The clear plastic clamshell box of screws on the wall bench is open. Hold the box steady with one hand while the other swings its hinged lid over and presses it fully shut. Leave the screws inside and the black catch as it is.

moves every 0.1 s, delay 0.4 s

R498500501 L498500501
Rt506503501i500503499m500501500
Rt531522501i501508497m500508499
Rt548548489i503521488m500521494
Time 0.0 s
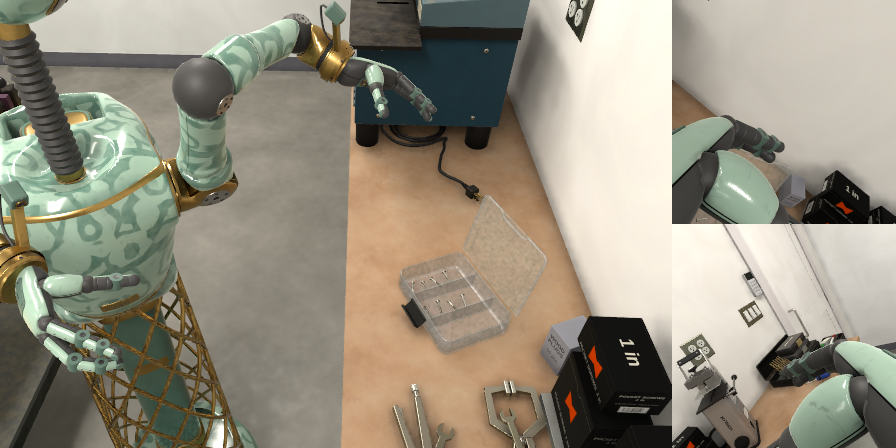C544 R443618337597524507508498400080t513490603i518589604m503590605e350605336 L526610422547532418424468444080t513510603i518411604m503411605e459587399

Rt542569472i504526481m500528489
Rt509575460i504522481m500525486
Rt487555468m500518487
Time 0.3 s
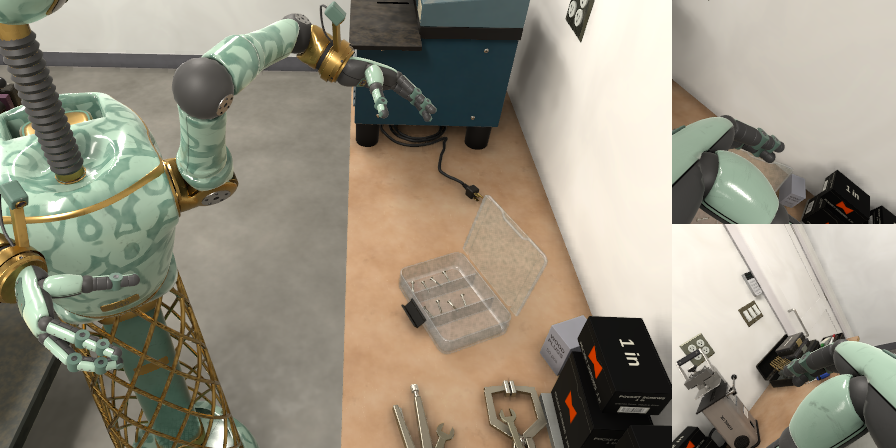C544 R443618337597524507508498400080t517492604i518591604m503590605e350605336 L526610422547532418424468444080t513510603i518411604m503411605e459587399

Ri501506493m500510491
Rt489509496m500505495
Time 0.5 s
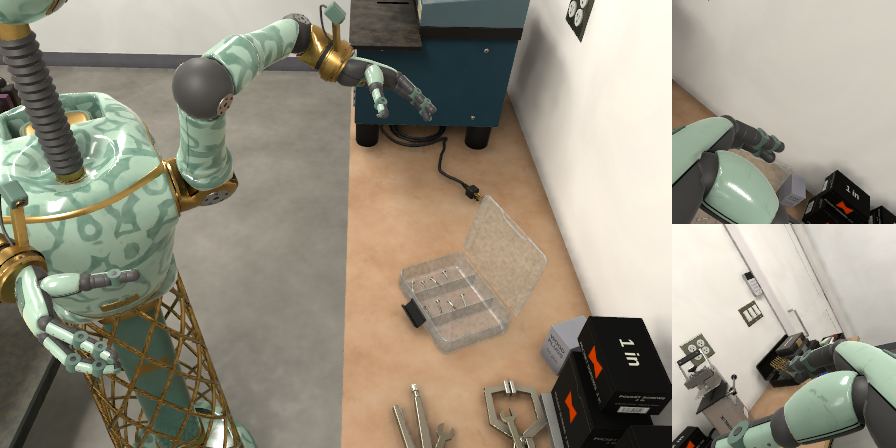C544 R443618337597524507508498400064t561532595i520608594m503610600e350605336 L526610422547532418424468444080t513510603i518411604m503411605e459587399

Rt493503499i500503496
L499501501
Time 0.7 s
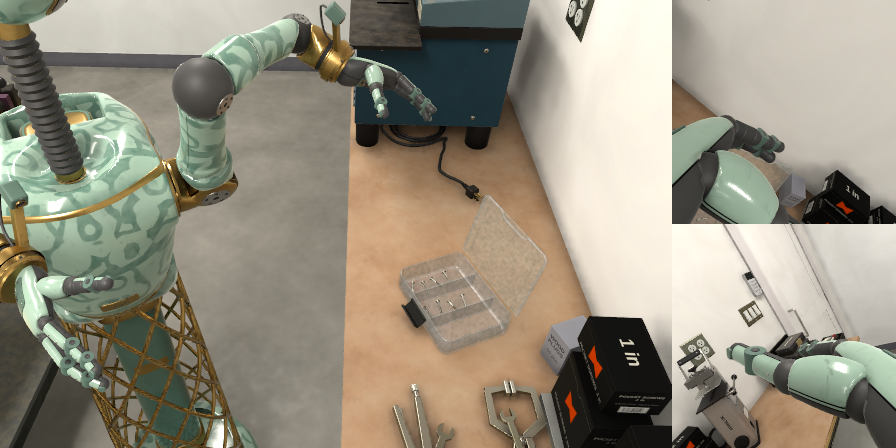C544 R443618337597524507508498400031t560576568i522616586m503623591e350605336 L526610422547532418424468444080t513510603i518411604m503411605e459587399

L502505501502499502500
Rt500501500 L506512502505497505500e502502496
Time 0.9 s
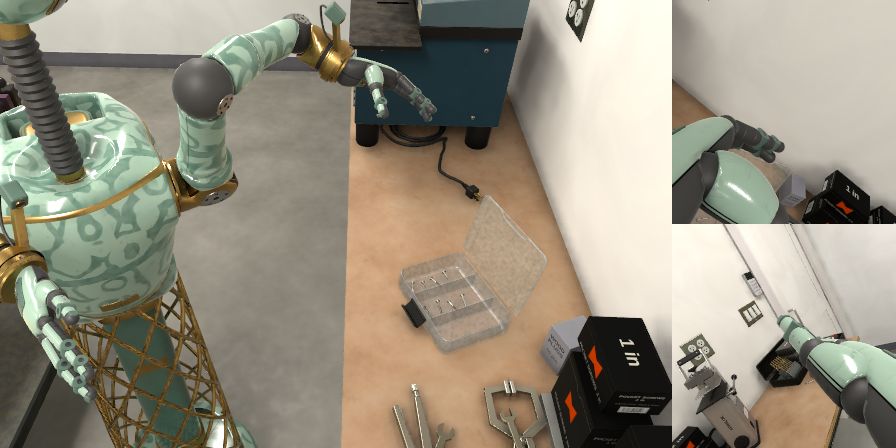C544 R443618337597524507508498400025t551585563i522617585m503627587e350605336 L526610422547532418424468444080t513510603i518411604m503411605e459587399

L509521503508496507500e502502496
L511530504511495510500e505504495
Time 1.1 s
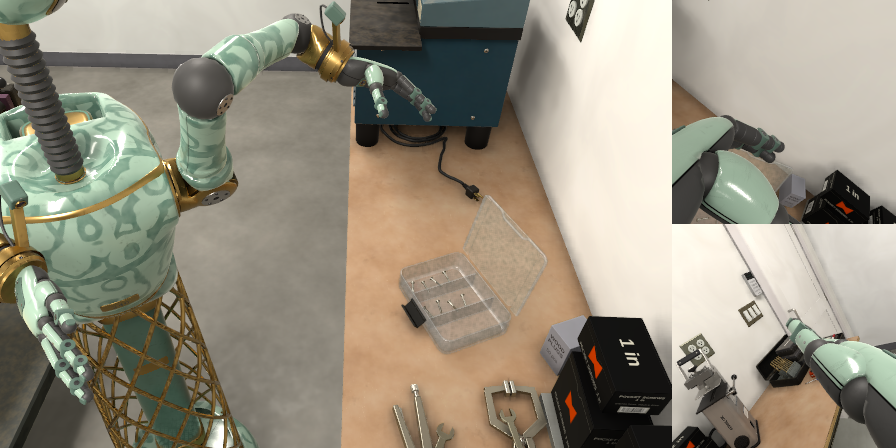C544 R443618337597524507508498400024t548586563i522618585m503628586e350605336 L526610422547532418424468444080t513510603i518411604m503411605e459587399

L513537506515493512500e507505493
L514541507519493513500e508506491
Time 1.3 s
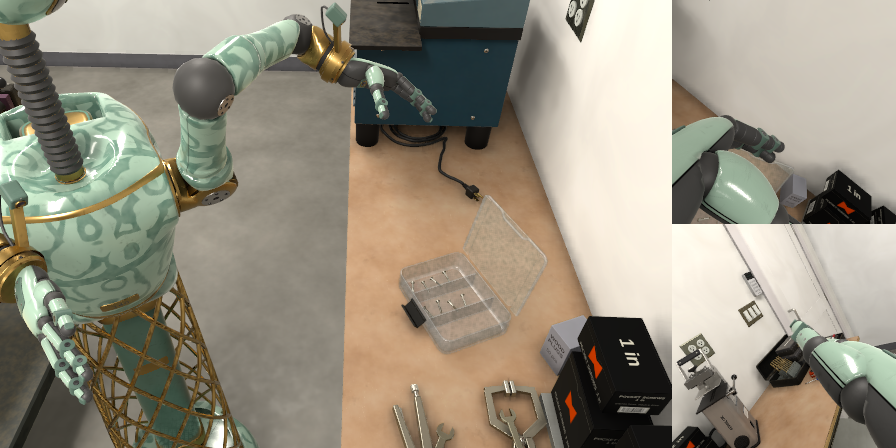C544 R443618337597524507508498400024t546587563i522618585m503628586e350605336 L527611422547535419425467442080t513510603i518411604m503411605e460588399

L513543508523494513500e509507491
L512543509528495511500e509509490
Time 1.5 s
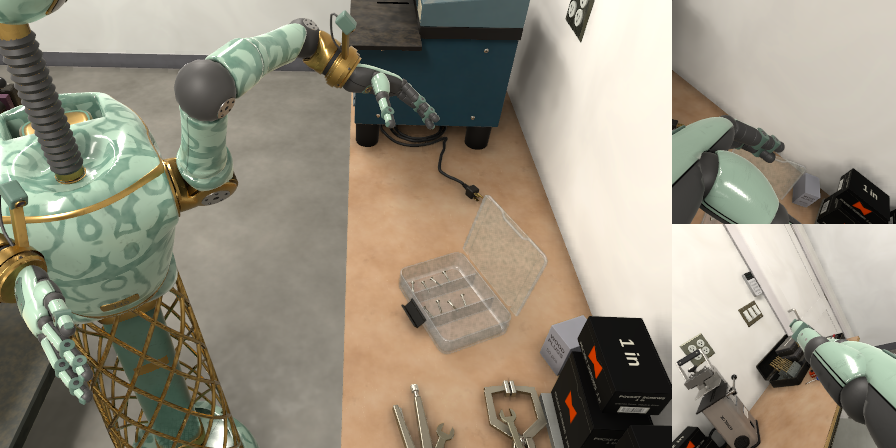C544 R443618337597524507508499400023t547587563i522618585m503628586e350605336 L530619423547546425431467436080t513510603i518411604m503411605e461588398

L511540510531497509500e509510489
L510535508533499507500e509511489
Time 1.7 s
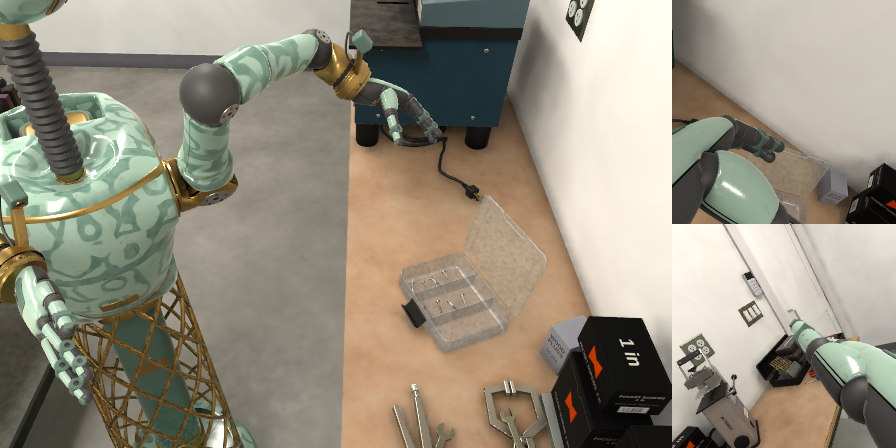C544 R443618337597524507508498400023t547587563i522618585m503628586e350605336 L534629425546560435437470428080t513510603i518411604m503410605e462589397

L512529503534503504500e509511488
L514524497533507500500e509511489
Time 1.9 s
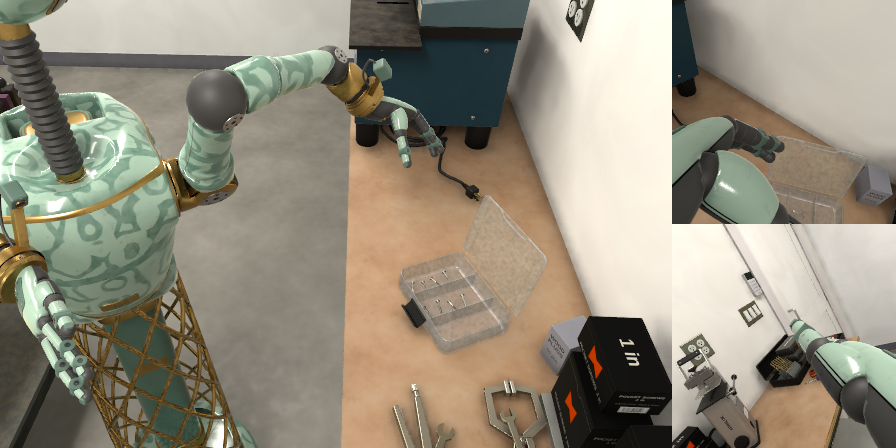C544 R443618337597524507508499400023t547587563i522618585m503628586e350605336 L537639427542576451442480421080t513510603i518411604m503410605e464591395

L515519491531510497500e509512489
L515514484529513495500e508512489
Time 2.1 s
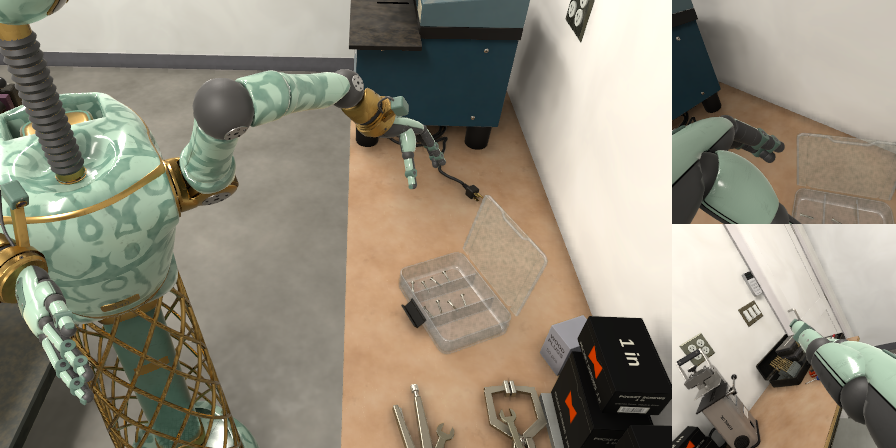C544 R443618337597524507508498400023t547587563i522618585m503628586e350605336 L539648429537588471444497418080t513510603i518411604m503410605e466593393

L515510476526515492500
L513508469521517491500
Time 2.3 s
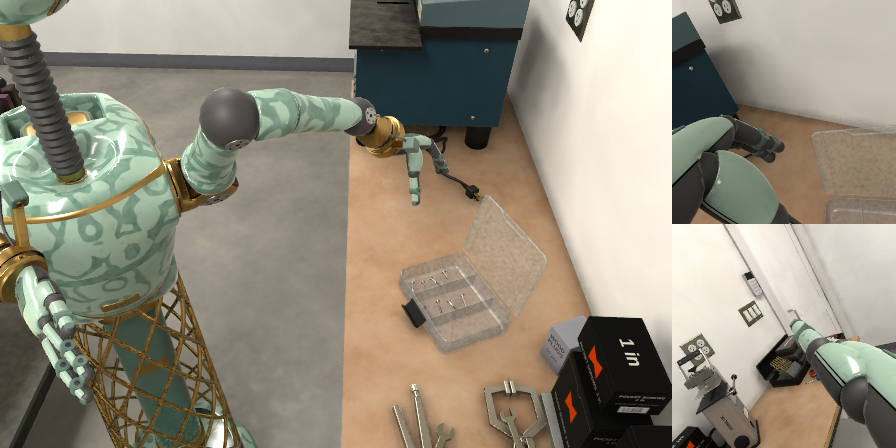C544 R443618337597524507508498400023t547587563i522618585m503628586e350605336 L542652429536593488441512421080t513510603i518411604m503410605e468595391

L510506467516517491500e505509493
L506505467512516491500e505507496
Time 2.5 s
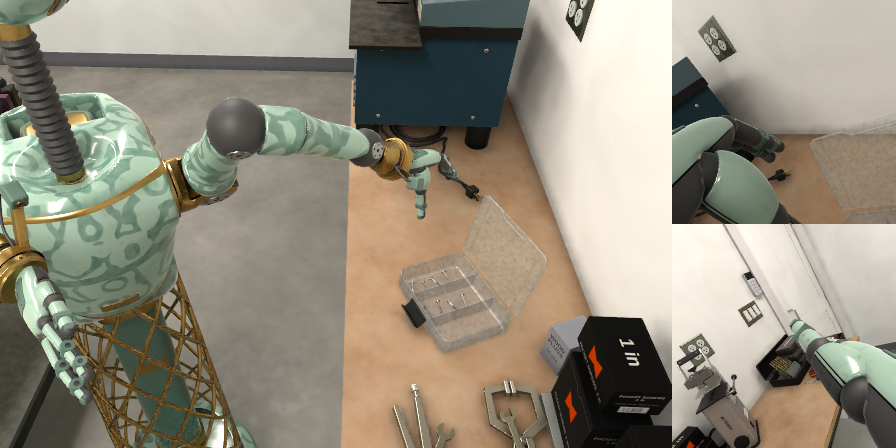C544 R443618337597524507507498400023t547587563i522618585m503628586e350605336 L546657426539592510433536435080t513510603i518411604m503410605e470597389

L503504470509515491500e504507496
L501502475506512493500e503506497
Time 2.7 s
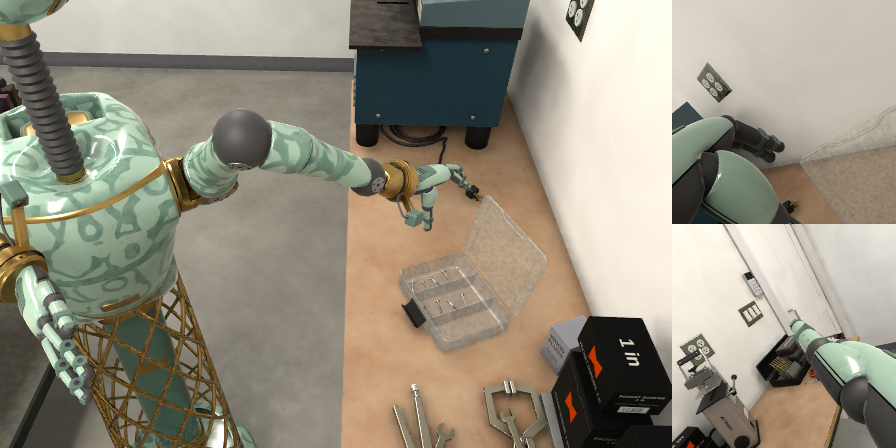C544 R443618337597524507507498400023t547587563i522618585m503628586e350605336 L549658421545587518430547447080t513510603i518411604m503410605e471600386

L500501482503509495500e502504497
L499501489501505497500e502503498
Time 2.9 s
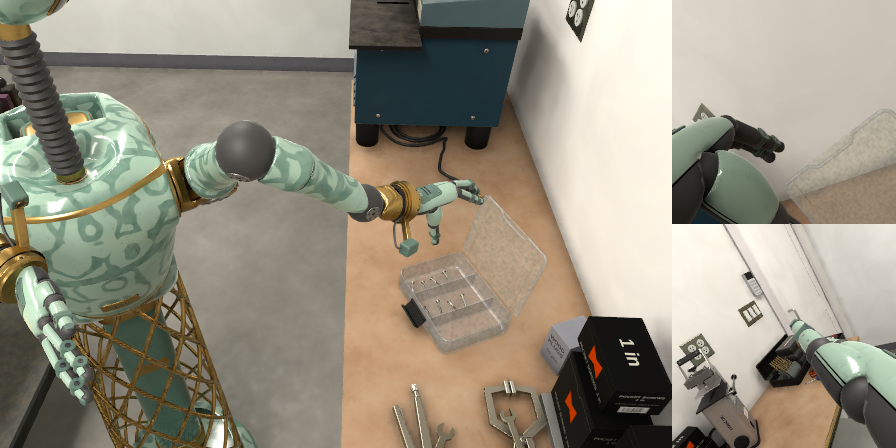C544 R443618337597524507507499400023t547587563i522618585m503628586e350605336 L552660414553582522427557462080t513510603i518411604m503410605e472601385

hold
hold
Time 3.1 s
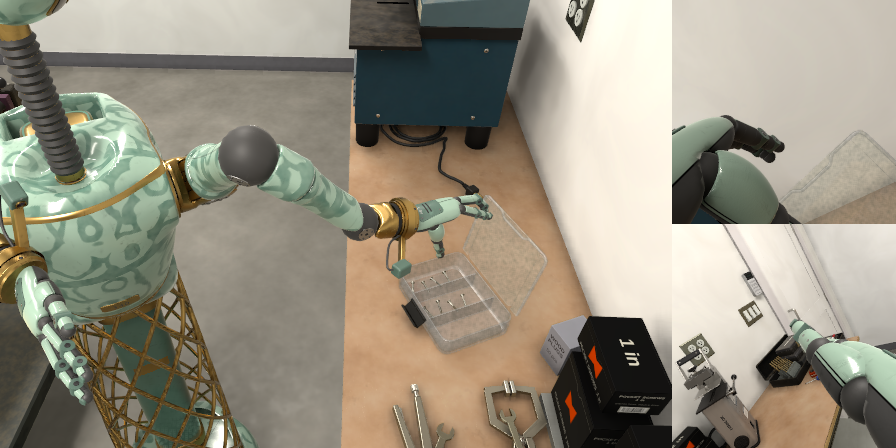C544 R443618337597524507508498400023t547587563i522618585m503628586e350605336 L553660407560577521428564473080t513510603i518411604m503410605e473602385

hold
L498499501
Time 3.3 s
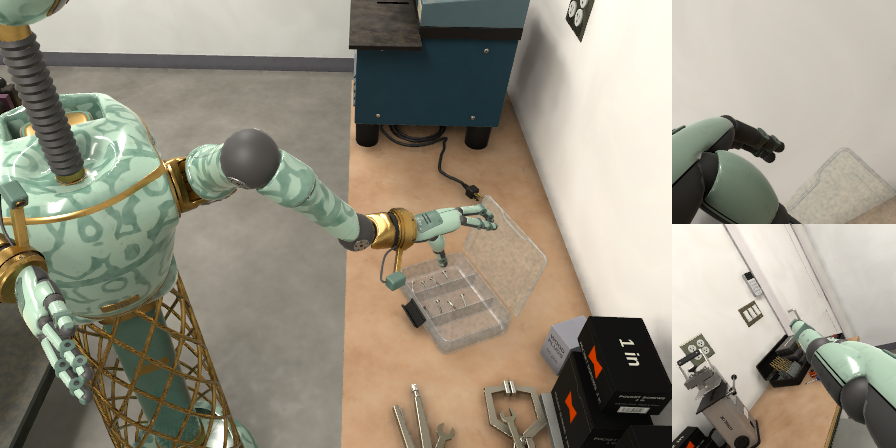C544 R443618337597524507508498400023t547587563i522618585m503628586e350605336 L553661403564575519428567479080t513510603i518411604m503410605e473603385

R499500501 Lt500497501i500503501m500503500
R504506501497498502500 L499502501501501500500t500489501i500511501m500512500
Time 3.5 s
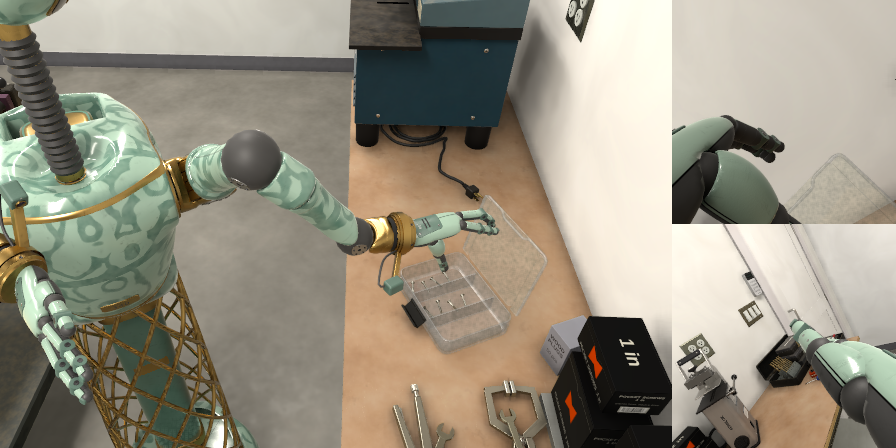C544 R443618337597524507508498400023t547587563i522618585m503628586e350605336 L553661402564575518428567479080t513510603i518411604m503410605e473603385

R509514501494495504500 L499504502t500488501i500511501m500512500
R514525503490491507500 L500505502t500488500i500511500m500512500
R517535505487487509500 L500506502t500490500i500510500m500512500
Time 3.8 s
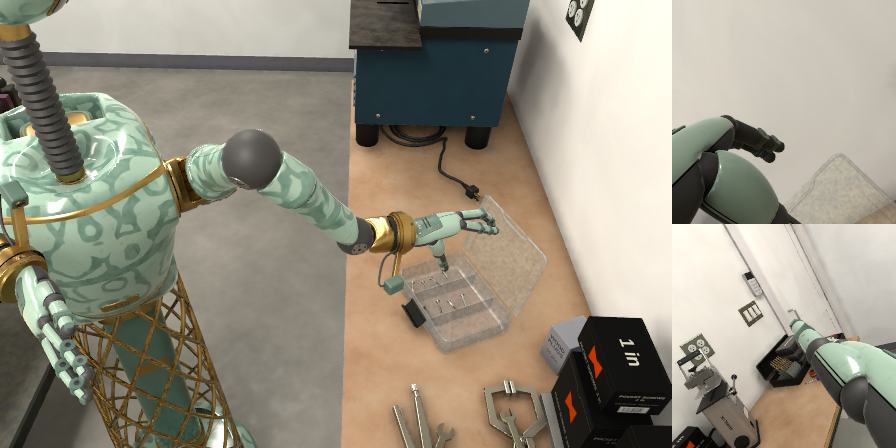C544 R443618337597524507508498400023t547587563i522618585m503628586e350605336 L553661402564575518428567479080t513510603i518412604m503411605e473603385

R520541507485485511500 L500506501500500499500t500488500i500511500m500512500
R522543507483485511500 L500505501t500498500i500506500m500507500
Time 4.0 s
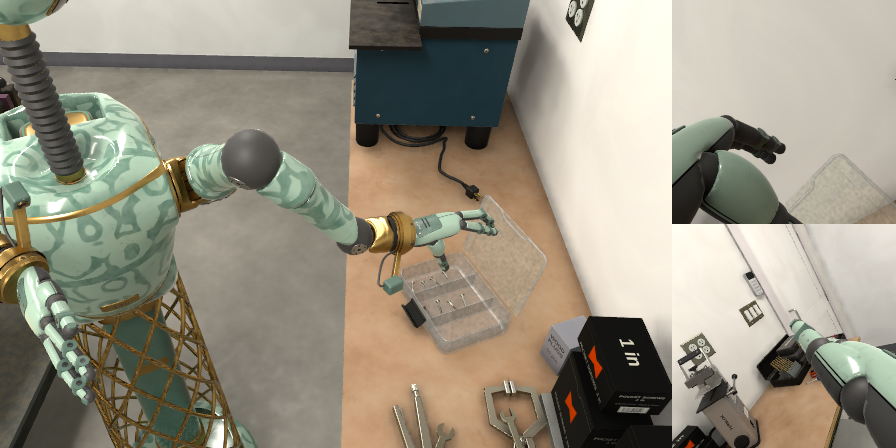C544 R446621337596527509511494401023t547587563i522618585m503628586e352605335 L553662403564574518428567480068t513501605i518421606m503420605e474603385

R523543506483484511500 L499505502t500491499i500503499m500501499
R523542506483484512500 L499505502t500499500i500502500m500502500
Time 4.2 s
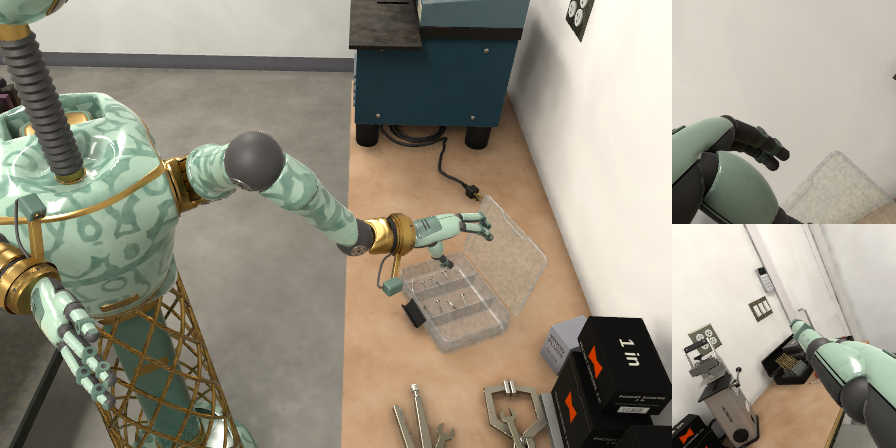C544 R449627338593533513518488402023t547587563i522618585m503628586e356608332 L553663403564575518428567480059t513497605i518425606m503425605e475604385

R523542507482484512500 L499504502t500496500i500504500m500503500
R523543507483485512500 L499504502t500493500i500506500m500503500
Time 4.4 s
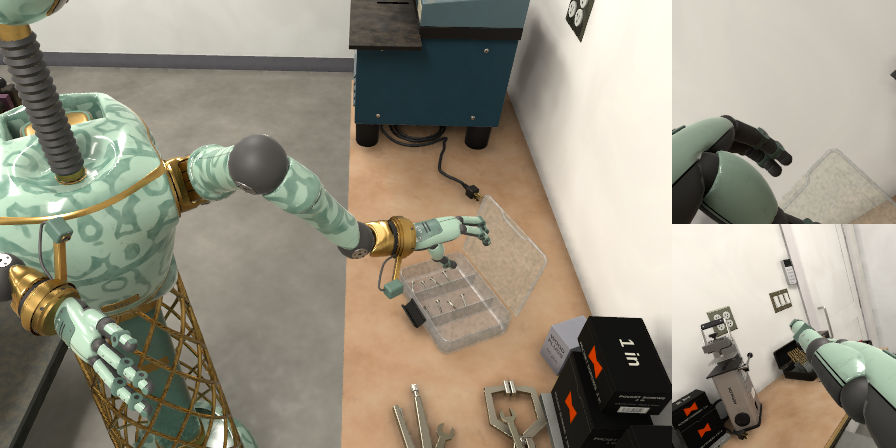C544 R454636339588543519531479407023t547587563i522618585m503628586e361611330 L554664403565574519429567480045t513490605i518432606m503432605e476605384

R523543507483485512500e534515500 L499505502t501481496i500513498m500506499
R524542507483484511500 L499505502t500497500i500502500m500502500
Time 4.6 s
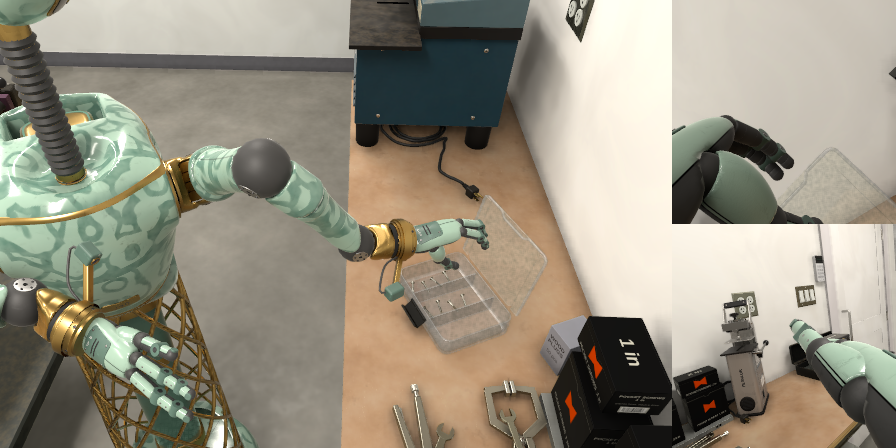C544 R460649341579556524547469418023t547587563i522618585m503628586e368613328 L554666403565574519429567480041t513487604i518433605m503433605e476606384

R522539506484485511500 L499505501t500505500i500496500m500499500
R520535505485487510500 L499505501
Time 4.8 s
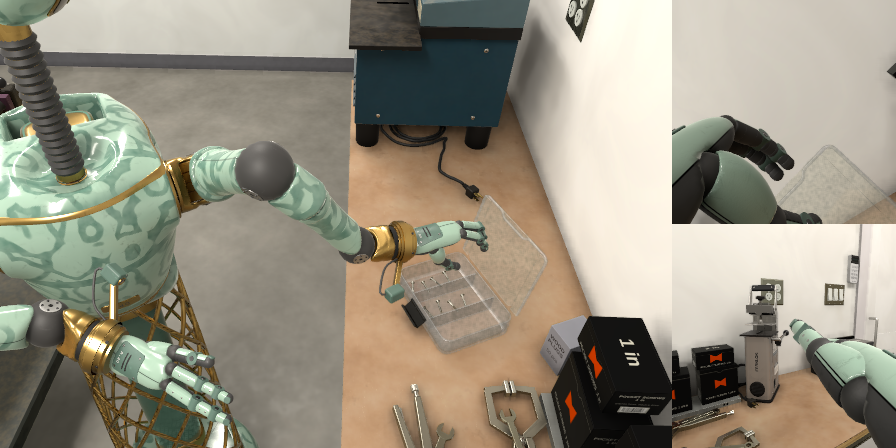C544 R466659342571566525560464428023t547587563i522618585m503628586e375616328 L554666403565574518429567480036t513485605i518437605m504436605e477607384

R515526505489491507500 L499505502
R508517504493494504500 L499505502
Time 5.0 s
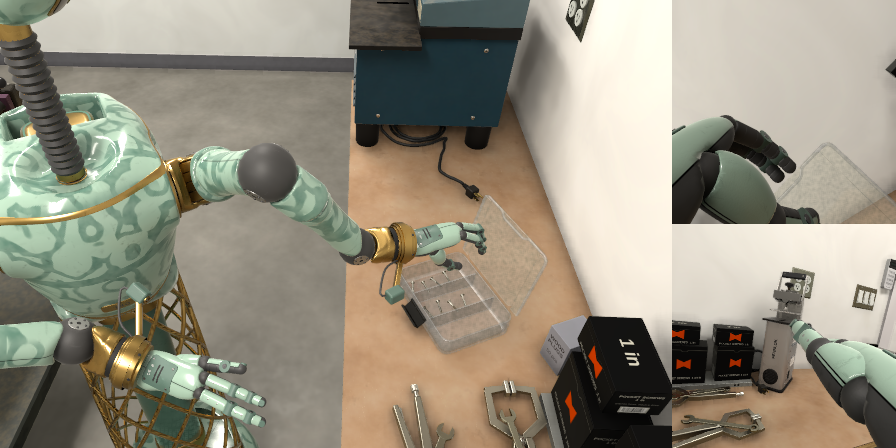C544 R470666343564573525568462438023t547587563i522618585m503628586e382619328 L554668403565574518429567480023t513476603i518443605m504438605e478608384

R503508502496497502500
hold
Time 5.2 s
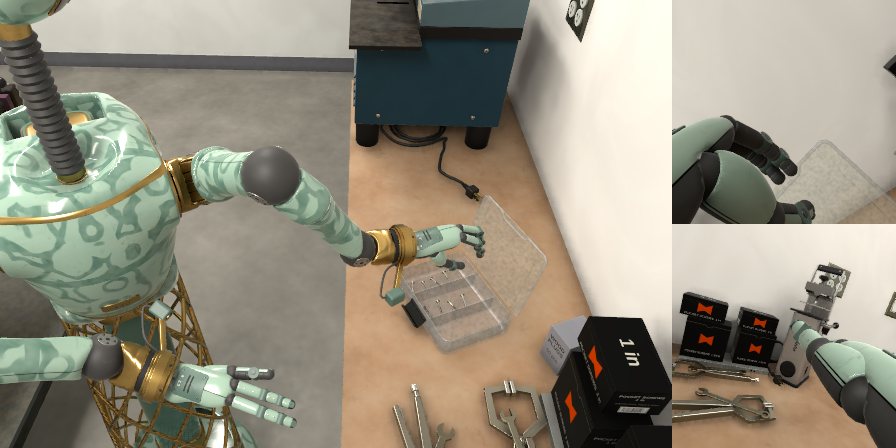C544 R475675344554581522578461451023t547587563i522618585m503628586e390621330 L555669403565574519429567480031t513481604i518438605m504437605e479609384

hold
hold
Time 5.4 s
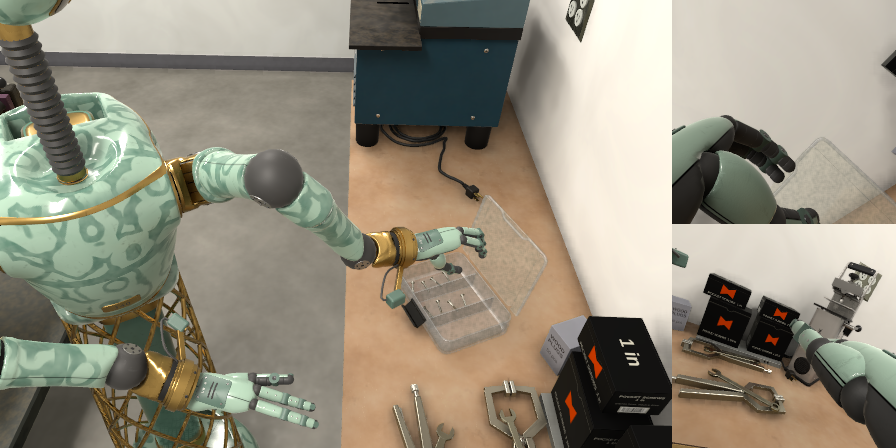C544 R478681345549585519583462459023t547587563i522618585m503628586e393622332 L555670404565574519429567480035t513484604i518437605m504436605e479610383

hold
hold
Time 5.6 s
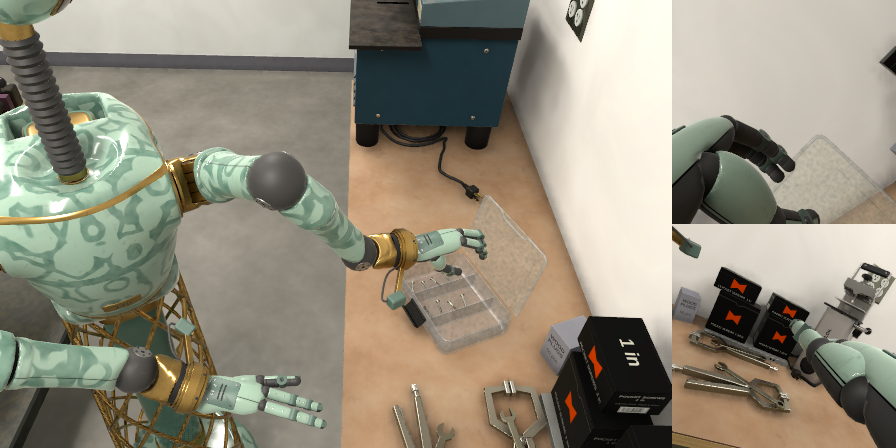C544 R479682345547586518584462461023t547587563i522618585m503628586e394623332 L555671404565574519429567480035t513484604i518436605m503436605e479610383

R498500501 L498500502
R497499501
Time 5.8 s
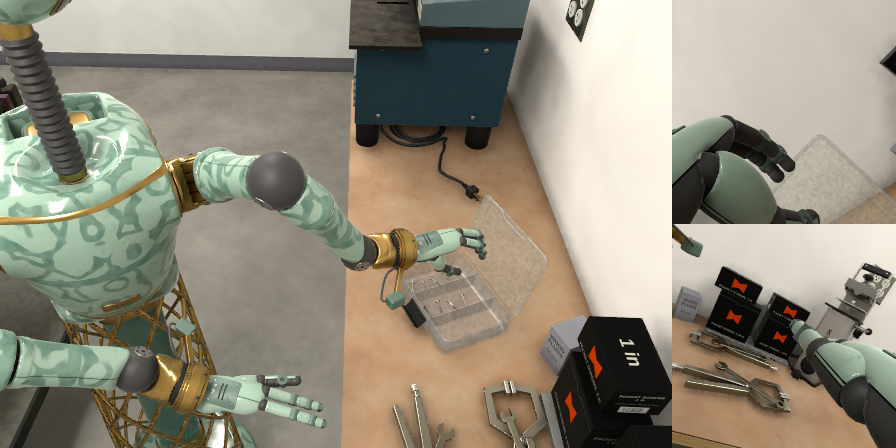C544 R478682345548586518584462461023t547587563i522618585m503628586e394622332 L555670404565574519429567480035t513484604i518436605m503436605e479610383

R497499501
hold
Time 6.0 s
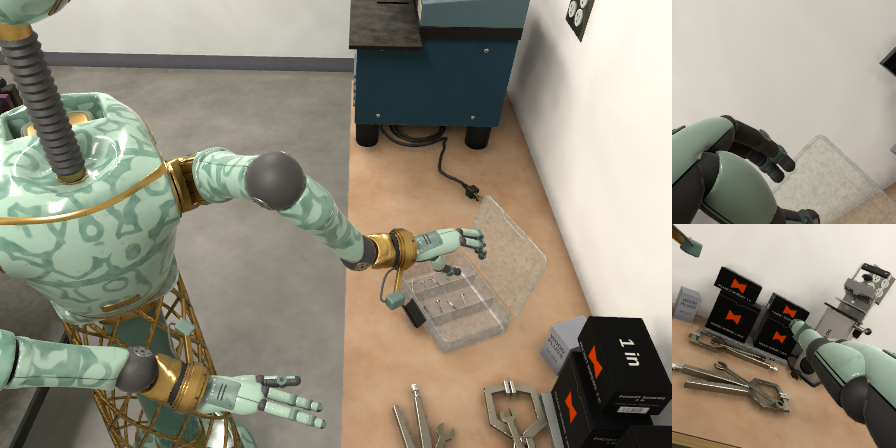C544 R478682345548586518584462461023t547587563i522618585m503628586e394622332 L555670404565574519429567480035t513484604i518436605m503436605e479610383

L498499501
R498500501
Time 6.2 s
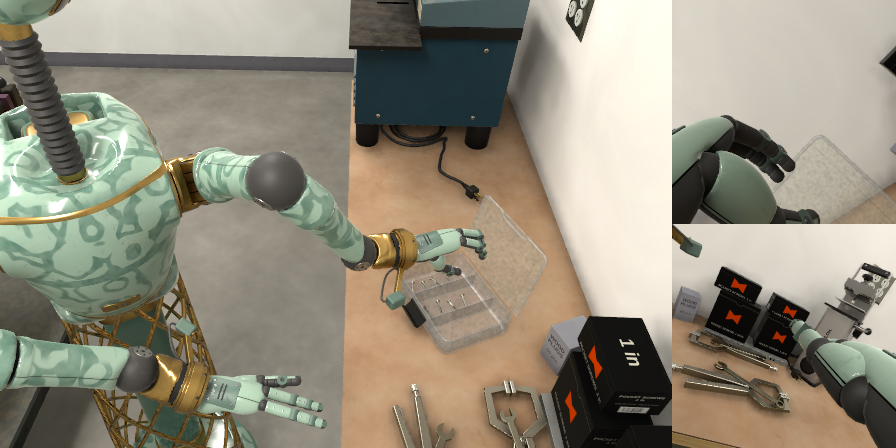C544 R478682345548586518584462461023t547587563i522618585m503628586e394622332 L555671404565574519429567480035t513484604i518436605m503436605e480610383

R498502501 L498501501
R498508501e501510500 L498507501e501510499
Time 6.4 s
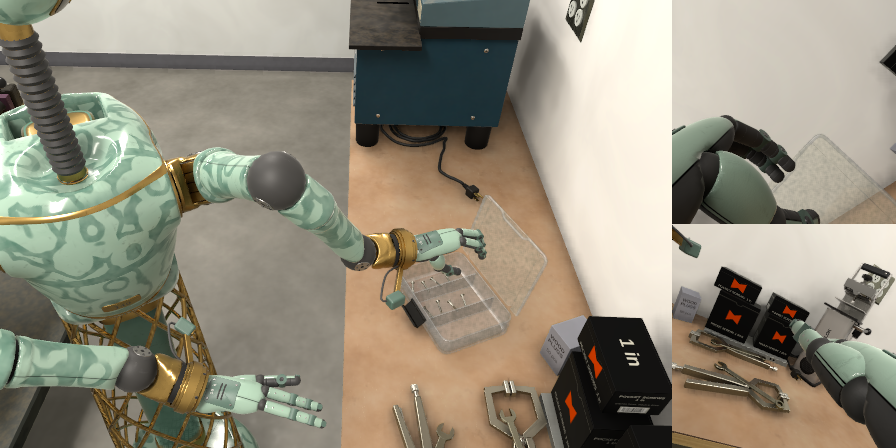C544 R478682345548586518584462461023t547587563i522618585m503628586e394622332 L555671404565574519429567480035t513484604i518436605m503436605e479610383

R498516501e501518500 L498515501e501518499
R498522501e502524500 L498522501e502524499
R499524500e502526500 L499524501e503526498
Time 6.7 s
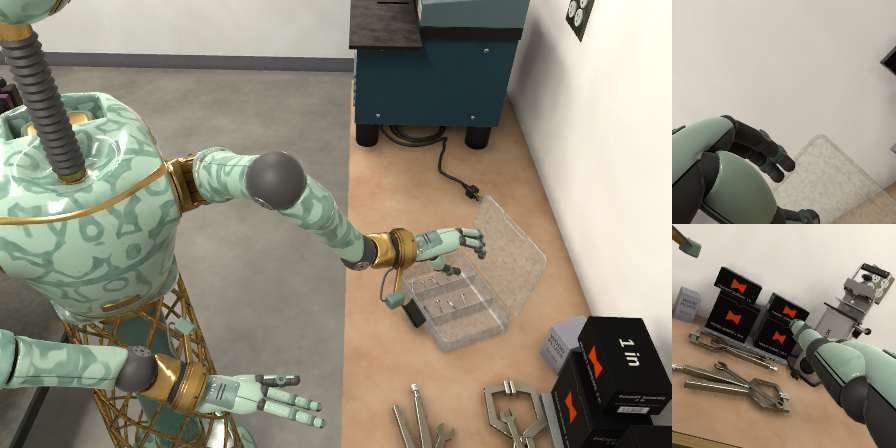C544 R478682345548586518584462461023t547587563i522618585m503628586e394623332 L555671404565574519429567480035t513484604i518436605m503436605e480610383

R499521500e502524500 L499522501e502524499
R498519501e501521501 L498519501e500522499
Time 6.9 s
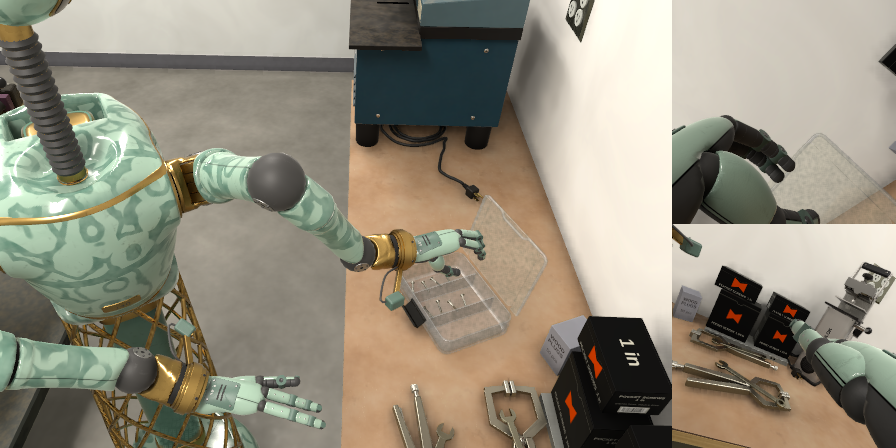C544 R478685345548586518584462461023t547587563i522618585m503628586e394626332 L554673404565574518429567480035t513484604i518436605m503436605e480613383

R498518501e501520501 L498517501e499521499
R498514501e501517502 L498513501e498517500
